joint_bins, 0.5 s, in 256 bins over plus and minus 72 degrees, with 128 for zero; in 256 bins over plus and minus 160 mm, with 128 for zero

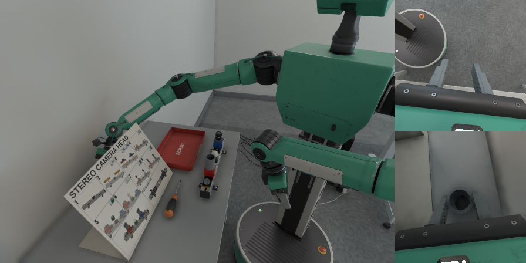R joints 61 58 -81 47 -50 43 -66, 718 -611 46, 55 32 -77, 50 -87 0, 44. L joints 89 16 -102 109 -82 100 -149, 422 55 184, -19 37 -91, 89 46 0, 45. Torso joints 749. Base. Camera 964 186 744, -61 -58 -54, -69 73 -1

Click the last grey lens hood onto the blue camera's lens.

130 138 127 140 126 128 133 79 128 128 128 128 128 128 128 104 128 128 128 128
